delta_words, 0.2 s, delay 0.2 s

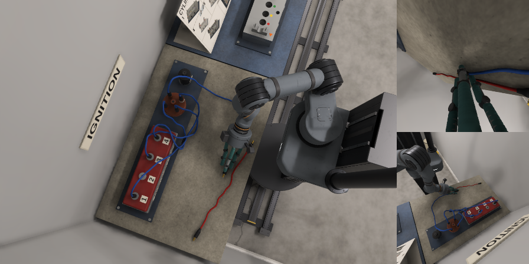R 97 1413 102, -25 68 -69, 23 73 64, 31. Base. Camera 2286, -2 98 18, 100 2 0

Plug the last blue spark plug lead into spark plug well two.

R right 7 near 2 B500500500
